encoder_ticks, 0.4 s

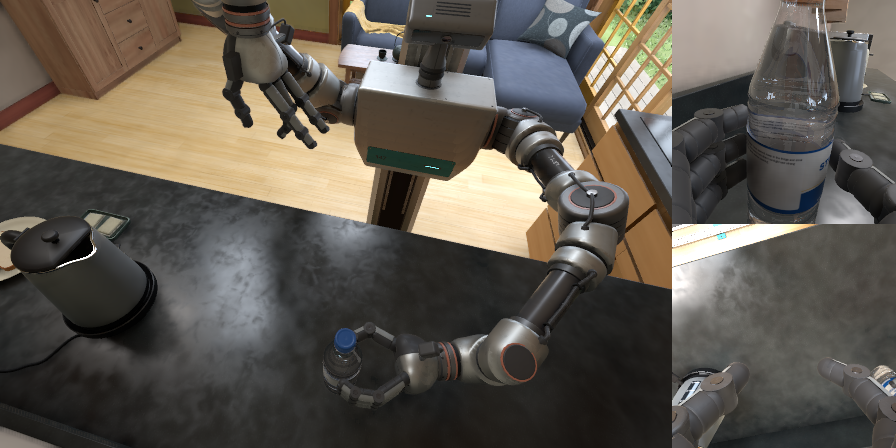R joints -28 147 53 68 -46 112 126, 492 -275 360, 0 0 -100, 17 99 0, 50, tips 0 -35 145, 23 101 130, 0 33 146, -23 101 130. L joints 103 15 -120 54 -140 -41 -19, 770 -51 124, 30 -95 -1, -95 -30 0, 53, tips 0 39 145, 23 -32 147, 0 -32 146, -23 -32 146. Torso joints 571. Camera 928 -48 677, -62 -13 -77, -25 97 4
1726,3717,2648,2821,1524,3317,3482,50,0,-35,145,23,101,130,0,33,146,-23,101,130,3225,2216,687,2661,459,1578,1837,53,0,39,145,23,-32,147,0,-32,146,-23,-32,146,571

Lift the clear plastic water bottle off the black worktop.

1692,3716,2682,2826,1503,3308,3555,50,0,-34,145,23,103,129,0,33,147,-23,103,129,3264,2205,697,2757,465,1574,1830,39,0,21,142,23,-22,145,0,-22,145,-23,-22,145,573
